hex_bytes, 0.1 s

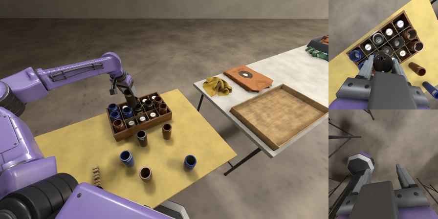R 596 482 2, 0 100 0, 92 0 -39, 72. L -196 457 530, 9 96 26, 95 -1 -31, 53. Base. Head 18 49. Camera 701, 0 75 66, 100 0 0

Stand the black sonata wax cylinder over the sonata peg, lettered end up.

8008008008008008003B28217398468008008007EA800800800800800
